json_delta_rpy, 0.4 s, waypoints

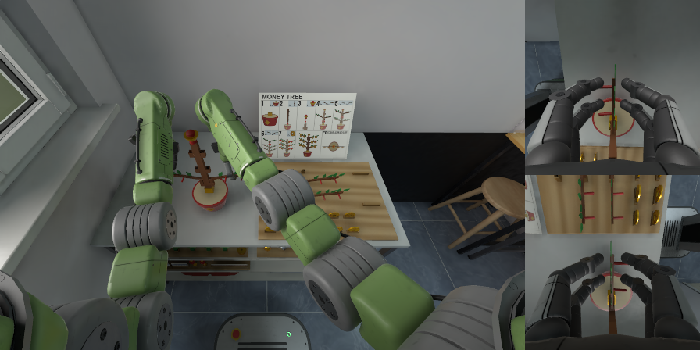R 583 80 202, -3 -19 -98, -100 -2 4, 24, tips 19 -20 146, 18 20 146, -18 20 146, -18 -20 146. L 584 332 206, -2 22 -98, 100 -2 -3, 24, tips 19 20 147, 18 -20 146, -18 -20 146, -18 20 147. Base. Head 0 52. Camera 111 2 789, 61 0 -79, 0 -100 0

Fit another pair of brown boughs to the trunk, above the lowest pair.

{"right": {"position": {"x": 2.1, "y": -33.5, "z": 45.5}, "rotation": {"roll": 0.5, "pitch": -0.6, "yaw": 0.0}, "thumb": {"thumb_x": 0.0, "thumb_y": -0.1, "thumb_z": 0.0}, "index": {"index_x": 0.0, "index_y": 0.7, "index_z": 0.1}, "middle": {"middle_x": 0.0, "middle_y": 0.3, "middle_z": -0.5}, "ring": {"ring_x": 0.0, "ring_y": 0.2, "ring_z": -0.1}}, "left": {"position": {"x": -39.4, "y": -25.3, "z": 38.9}, "rotation": {"roll": -1.2, "pitch": -6.9, "yaw": 4.1}, "index": {"index_x": 0.0, "index_y": -0.3, "index_z": 0.1}, "middle": {"middle_x": 0.0, "middle_y": -0.7, "middle_z": 0.3}, "ring": {"ring_x": 0.0, "ring_y": -0.1, "ring_z": 0.0}}, "base": {"forward": 0.0, "left": 0.1, "turn_left": 0.0}}
